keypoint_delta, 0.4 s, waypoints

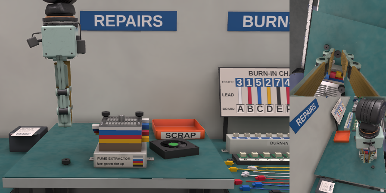R -213 218 948, 2 100 -1, -10 1 100, 22. Base. Camera 334, 0 17 99, 100 0 0

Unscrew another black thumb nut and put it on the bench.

R503578499491500506499499497 B500500500
